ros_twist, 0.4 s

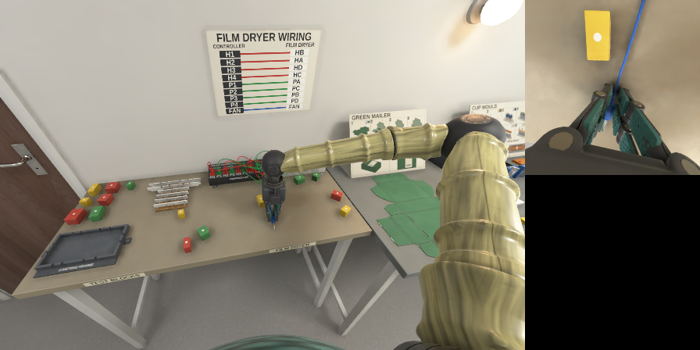R 617 -212 21, -3 1 -100, -22 -98 0, 13. Base. Head -17 38. Camera 133 -26 614, 75 -23 -61, -29 -96 0

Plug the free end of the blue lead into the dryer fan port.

twist: {linear: {x: 0.002, y: -0.001, z: 0.022}, angular: {x: 0.00, y: 0.00, z: 0.00}}
gripper: {position: 0.000}
cmd_vel: {linear: {x: 0.000, y: 0.000}, angular: {z: 0.000}}
head: {pan: 0.00, tilt: 0.00}
